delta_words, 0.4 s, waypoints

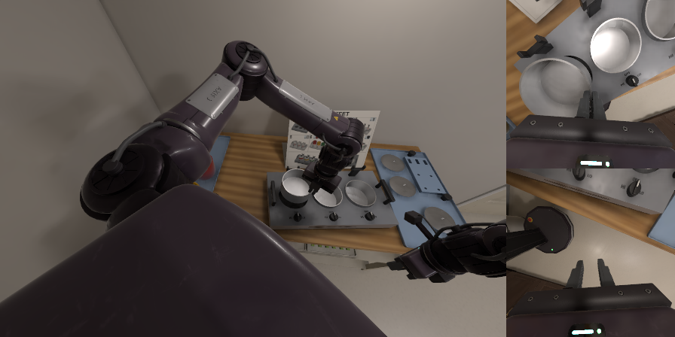R 406 545 51, 0 100 0, 94 0 35, 26. L 225 577 298, 0 100 0, 78 0 -62, 4. Base. Head 47 55. Camera 762, 0 82 57, 100 0 0

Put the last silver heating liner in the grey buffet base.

R right 0 L right 2 down 32 near 2 tipaway 0 close 4 B500500500
